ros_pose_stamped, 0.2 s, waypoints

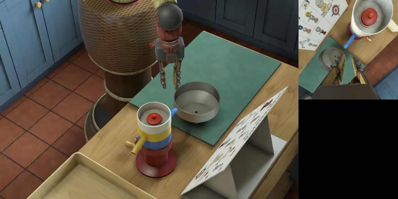R 567 -289 253, 0 0 -100, -63 -78 0, 27. Camera 1427 -1200 1444, -51 48 -71, 71 70 -4
pose: {position: {x: 0.5671, y: -0.2894, z: 0.2533}, orientation: {x: -0.943, y: 0.333, z: 0.002, w: 0.000}}
gripper: {position: 0.0269}

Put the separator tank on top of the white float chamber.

pose: {position: {x: 0.5528, y: -0.2566, z: 0.2136}, orientation: {x: -0.943, y: 0.333, z: 0.004, w: 0.003}}
